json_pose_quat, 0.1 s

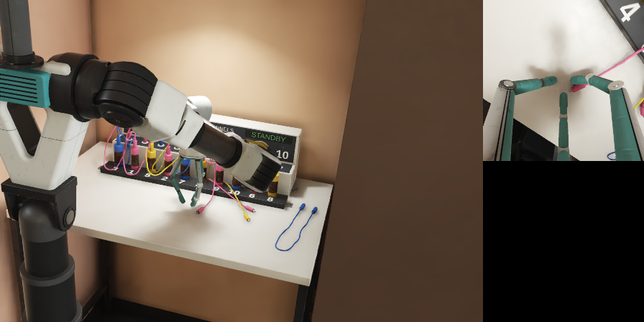R 476 -194 39, -14 -2 -99, 25 -97 -2, 27, tips 0 -20 200, 17 10 200, -18 10 200. Base. Camera -886 -646 864, 88 19 -43, 25 -97 8
{"arm": {"position": [0.476, -0.194, 0.039], "rotation": [0.000, 0.990, 0.125, -0.072], "gripper": 0.027, "thumb": [0.000, -0.020, 0.200], "index": [0.017, 0.010, 0.200], "middle": [-0.018, 0.010, 0.200]}, "base": [0.000, 0.000, 0.000]}

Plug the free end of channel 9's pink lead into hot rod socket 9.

{"arm": {"position": [0.481, -0.209, 0.037], "rotation": [-0.015, 0.995, 0.035, -0.089], "middle": [-0.017, 0.010, 0.200]}}
